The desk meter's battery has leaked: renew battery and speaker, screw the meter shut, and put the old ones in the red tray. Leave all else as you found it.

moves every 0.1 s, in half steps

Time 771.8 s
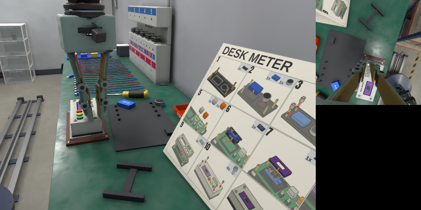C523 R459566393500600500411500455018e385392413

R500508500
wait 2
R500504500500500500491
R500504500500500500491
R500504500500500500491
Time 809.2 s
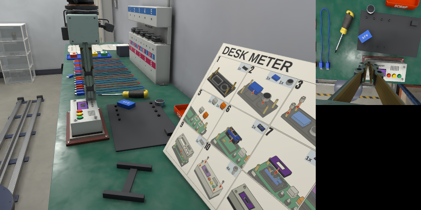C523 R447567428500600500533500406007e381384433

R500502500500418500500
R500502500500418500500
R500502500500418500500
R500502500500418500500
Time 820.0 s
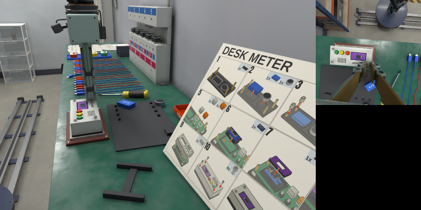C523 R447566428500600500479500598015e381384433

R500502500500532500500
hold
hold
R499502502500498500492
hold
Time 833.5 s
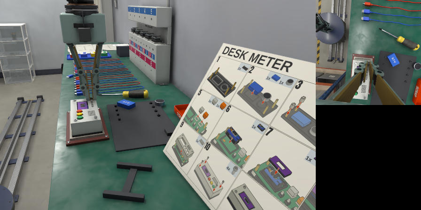C523 R447566428500600500593500537007e381384433

R500500500500420500500
R500500500500420500500
R500500500500420500500
R500500500500420500500
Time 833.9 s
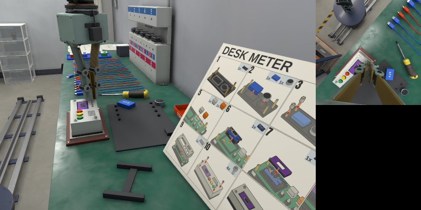C523 R447566428500600500555500584007e381384433

R500500500500438500500
R500500500500472500500
R500500500500494500500
hold
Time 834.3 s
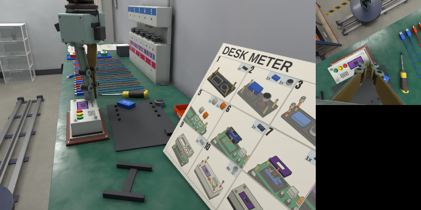C523 R447566428500600500529500596007e381384433

hold
R500500500500502500507
hold
R500500500500500500500
R500502500
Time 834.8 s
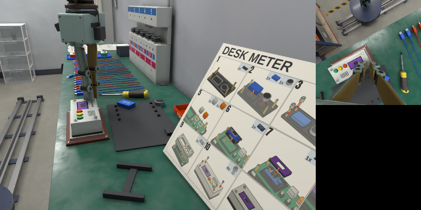C523 R447566428500600500529500596014e381384433

R500502500500518500500
R500500500500550500500
R500500500500574500500
R500500500500580500500
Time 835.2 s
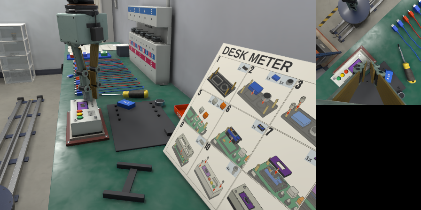C523 R447566428500600500559500581014e381384433

R500500500500580500500
R500500500500580500500
R500500500500580500500
R500500500500578500500
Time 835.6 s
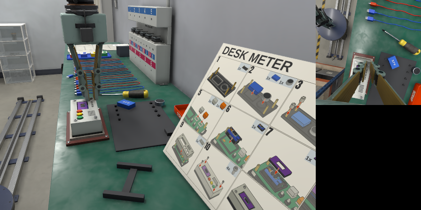C523 R447566428500600500595500532014e381384433

R500500500500578500500
R500500500500580500500
R500500500500580500500
R500500500500578500500
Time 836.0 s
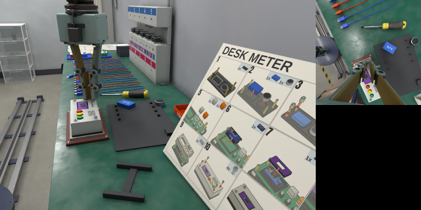C523 R447566428500600500596500472014e381384433

R500500500500580500500
R500500500500580500500
R499500502500580500500
R499500502500578500500
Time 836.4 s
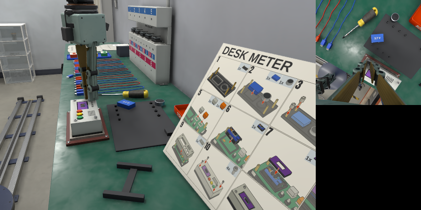C523 R447566428500600500562500421014e381384433

R500500500500578500500
R500500500500580500500
R500500500500580500500
R500500500500580500500
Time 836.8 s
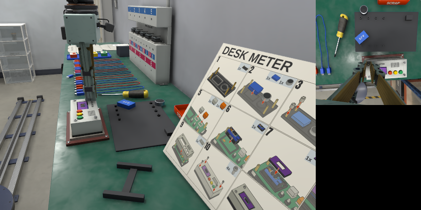C523 R447566428500600500506500400014e381384433

R500500500500580500500
R500500500502580501500
R500500500500578500500
R501500498500578500500
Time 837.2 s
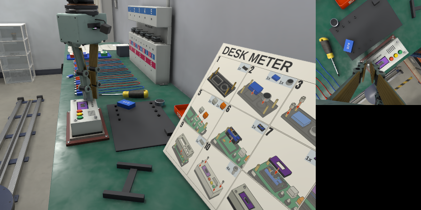C523 R447566428500600500447500415014e381384433

R500500500500580500500
R500500500500580500500
R500500500500580500500
R500500500500580500500
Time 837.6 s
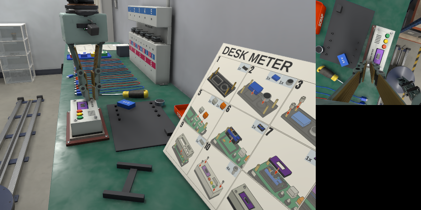C523 R447566428500600500408500462014e381384433

R500500500500580500500
R500500500500578500500
R500500500500578500500
R500500500500580500500
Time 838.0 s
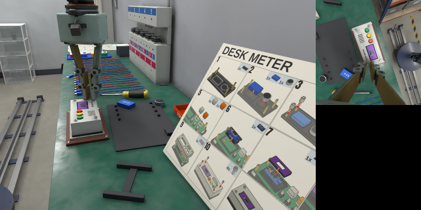C523 R447566428500600500402500521014e381384433

R500500500500580500500
R500500500500580500500
R500500500500580500500
R500500500500578500500
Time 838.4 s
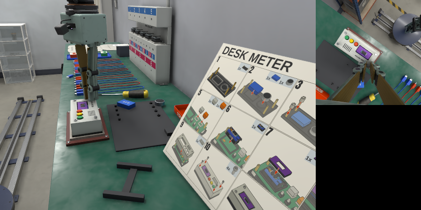C523 R447566428500600500433500574014e381384433

R500500500500578500500
R500500500500578500500
R500500500500556500500
hold
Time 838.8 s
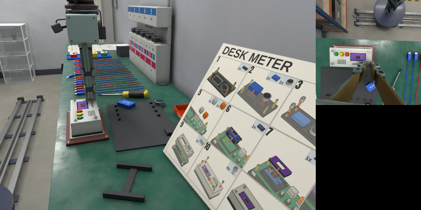C523 R447566428500600500480500598014e381384433

R500500500498504499500
R500500500498500499493
hold
hold
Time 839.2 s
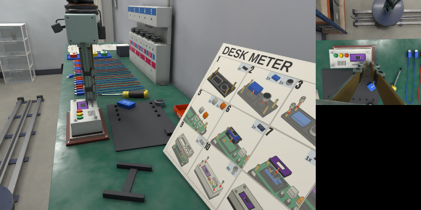C523 R447566428500600500482500598009e381384433

hold
R500500500500498500500
R500500500502474501500
R500500500500442500500
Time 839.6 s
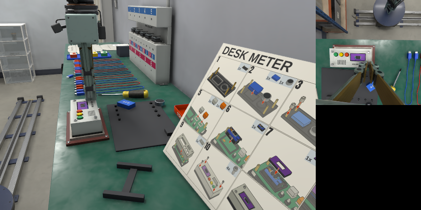C523 R447566428500600500474500597008e381384433

R500500500500426500500
R500500500500420500500
R500500500500420500500
R500500500500420500500
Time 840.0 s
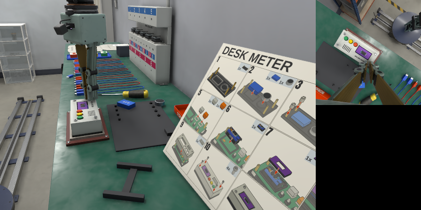C523 R447566428500600500425500566008e381384433

R500500500500420500500
R500500500500420500500
R500500500500420500500
R500500500500422500500
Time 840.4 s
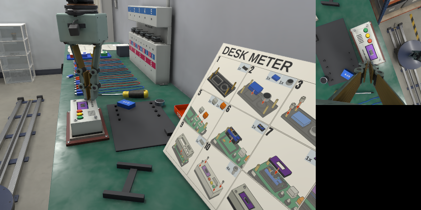C523 R447566428500600500400500510008e381384433

R500500500500422500500
R500500500500420500500
R500500500500420500500
R500500500500420500500
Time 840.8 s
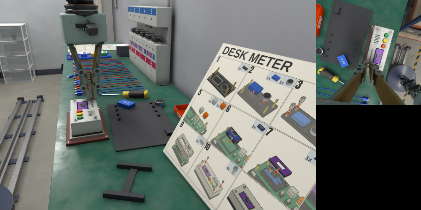C523 R447566428500600500413500451008e381384433

R500500500500420500500
R500500500500420500500
R500500500500420500500
R500500500498422499500
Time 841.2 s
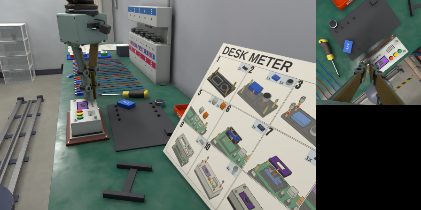C523 R447566428500600500457500410008e381384433

R500500500498422499500
R500500500500420500500
R500500500500420500500
R500500500500420500500
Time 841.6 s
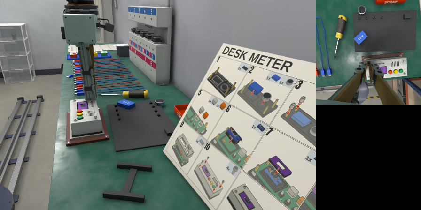C523 R447566428500600500517500401008e381384433

R500500500500420500500
R500500500500422500500
R500500500500422500500
R500500500500420500500
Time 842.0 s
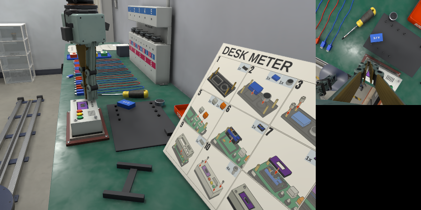C523 R447566428500600500570500429008e381384433

R500500500500420500500
R500500500498420499500
R500500500498420499500
R500500500500420500500
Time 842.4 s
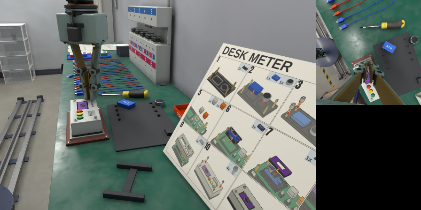C523 R447566428500600500599500483008e380384433

R500500500500422500500
R500500500500422500500
R500500500500420500500
R500500500500420500500
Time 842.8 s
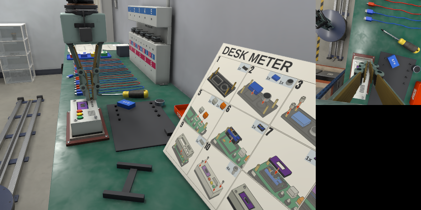C523 R447566428500600500590500543008e381384433

R500500500500420500500
R500500500500420500500
R500500500500420500500
R500500500500426500500
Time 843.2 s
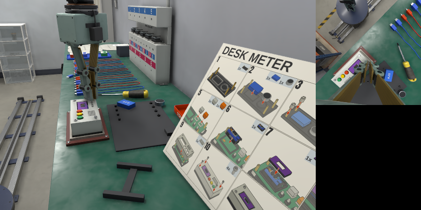C523 R447566428500600500549500587008e381384433

R500500500500452500500
hold
R500500500500498500500
hold
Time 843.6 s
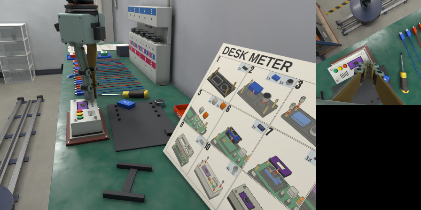C523 R447566428500600500529500596008e381384433

R500500500500500500510
hold
hold
hold
hold
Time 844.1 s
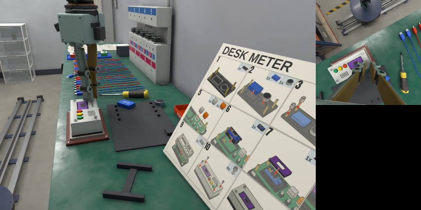C523 R447566428500600500529500596018e381384433

R500492500
R500484500500504500500
R500484500500520500500
R498492499500540500500
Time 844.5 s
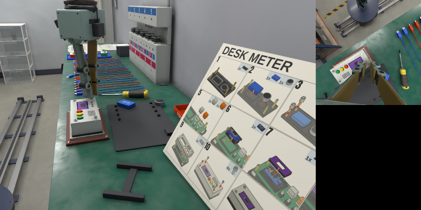C523 R447564428500600500539500592018e379383433

R496496498500558500500
R493496496500568500500
R492496498500572500500
R490498497500574500500
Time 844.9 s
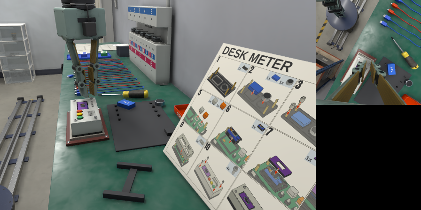C523 R446563427500600500580500560018e378382433

R490498497500574500500
R491500495500574500500
R490500497499574502500
R490500497499574502500
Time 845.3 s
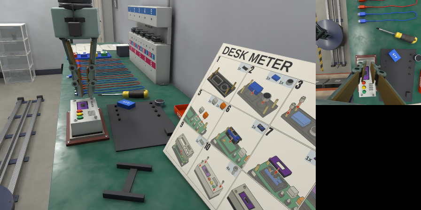C523 R444563427500600500600500507018e377381433

R490498497500574500500
R491498495500574500500
R491500495500574500500
R490500497500572500500
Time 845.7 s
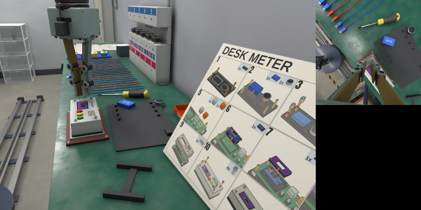C523 R442563426500600500588500452018e376380432

R490500497500572500500
R490500497500574500500
R491500495502574501500
R491500495502574501500
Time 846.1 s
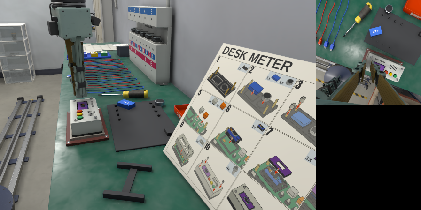C523 R439562425500600500549500413018e375379432

R493500496500574500500
R492502498500572500500
R490500497500572500500
R490502497499574502500
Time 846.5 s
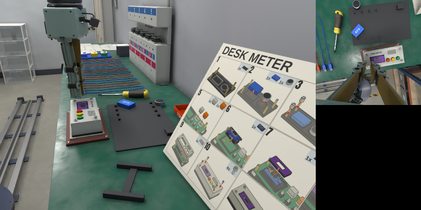C523 R438563424500600500494500400018e374379431

R490502497499574502500
R490502497500574500500
R491504495500574500500
R492504498500572500500
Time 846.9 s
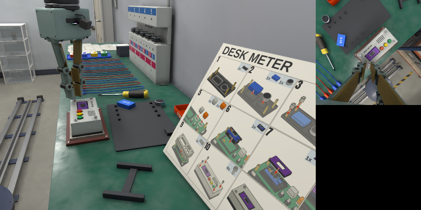C523 R436563424500600500441500419018e373378431

R496504500500564500500
R498504499500552500500
R498512499500532500500
R500516500
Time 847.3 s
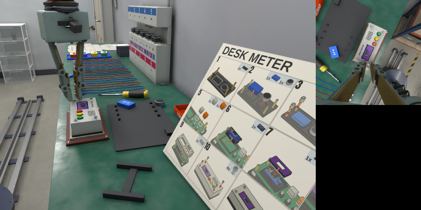C523 R435565423500600500418500443018e374379431

R500514500
R500510500500498500482
hold
hold
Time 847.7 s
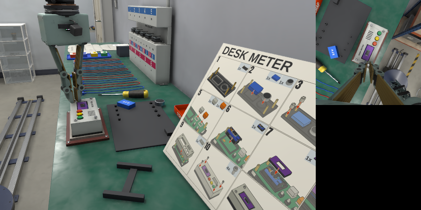C523 R435567423500600500418500442008e376380430

hold
hold
hold
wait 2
R500502500500466500500
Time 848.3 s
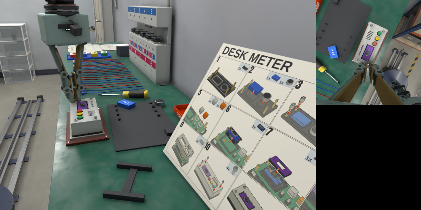C523 R435567423500600500420500440007e376380430

R500502500500430500500
R500502500500418500500
R500502500500418500500
R500502500500418500500
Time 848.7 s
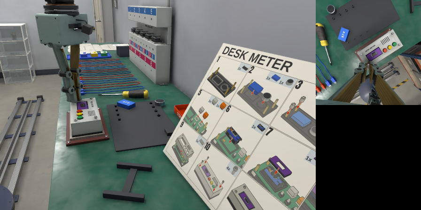C523 R435567423500600500469500405007e375380430

R500502500500418500500
R500502500500418500500
R500502500500418500500
R500502500500418500500
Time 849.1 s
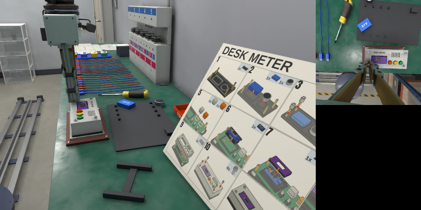C523 R435567423500600500530500405007e375380430

R500502500500418500500
R500502500500420500500
R500502500500418500500
R500502500500418500500
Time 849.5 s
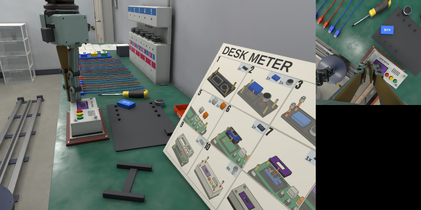C523 R435567423500600500580500440007e376380430

R500502500500418500500
R500502500500418500500
R500502500500418500500
R500502500500418500500
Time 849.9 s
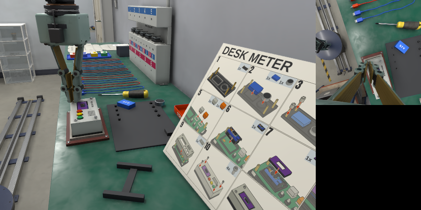C523 R435566423500600500600500498007e376380430

R500502500500418500500
R500502500500418500500
R500502500500418500500
R500502500500418500500
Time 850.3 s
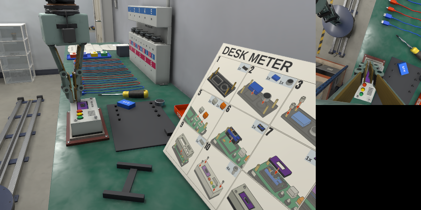C523 R435566423500600500583500556007e376380430

R500502500500418500500
R500502500500418500500
R500502500500420500500
R500502500500442500500
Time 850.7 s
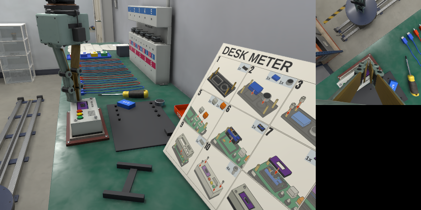C523 R435566423500600500537500593007e376380430

hold
hold
R500500500
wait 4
R500500500500500500510
R500500500500500500508
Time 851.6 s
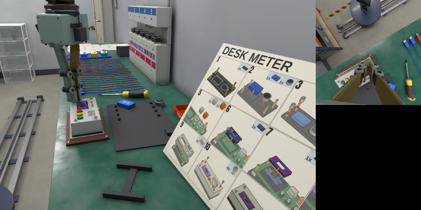C523 R435566423500600500533500594009e376380430

hold
hold
R500502500500518500500
R500500500500550500500
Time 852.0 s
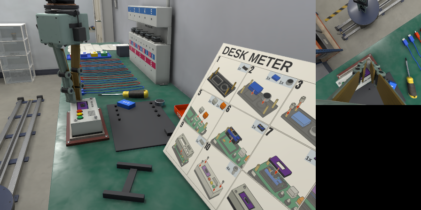C523 R435566424500600500543500590015e375380430

R500500500500572500500
R500500500500580500500
R500500500500582500500
R500500500500582500500
